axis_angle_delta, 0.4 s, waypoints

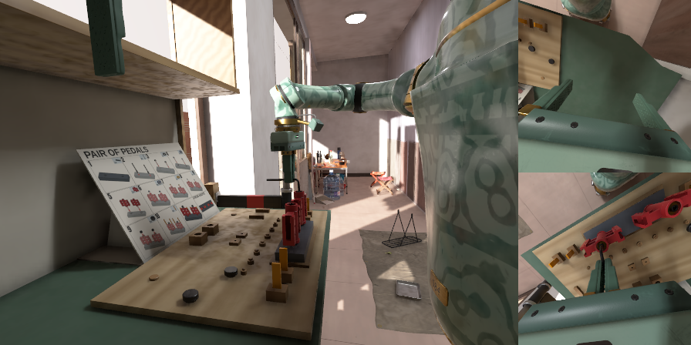R 397 -322 964, 0 1 -100, 28 96 1, 4. L 460 268 1141, 0 0 -100, 0 100 0, 110. Base. Camera 299 397 1078, 24 -96 -13, -97 -24 -5

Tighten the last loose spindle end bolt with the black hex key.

right position: -1.0 -1.3 0.1; rotation: 0.00 0.00 -1.00 38.1; gripper: 0.0
left position: 0.0 0.0 0.0
base: 0.0 0.0 0.0
